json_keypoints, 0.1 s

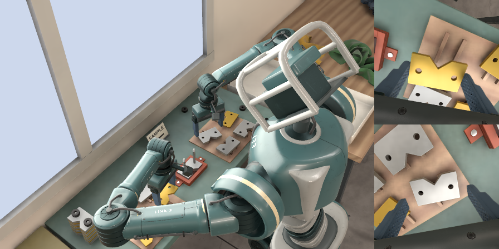R 441 -171 61, 0 0 -100, 40 92 0, 95. L 380 155 63, 0 0 -100, -16 99 0, 82. Base. Camera -247 761 1220, 46 -54 -70, -79 -62 -4
{"right": {"points": [440.8, -171.7, 180.7, 417.8, -224.0, 60.6, 463.3, -118.4, 60.9]}, "left": {"points": [380.1, 154.9, 183.5, 371.9, 205.5, 63.6, 387.8, 105.0, 63.3]}, "base": [0.0, 0.0, 0.000]}

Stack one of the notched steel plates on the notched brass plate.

{"right": {"points": [440.7, -171.9, 180.7, 417.7, -224.2, 60.5, 463.3, -118.6, 60.9]}, "left": {"points": [390.6, 124.0, 225.5, 384.8, 170.2, 105.7, 396.0, 78.6, 105.4]}}
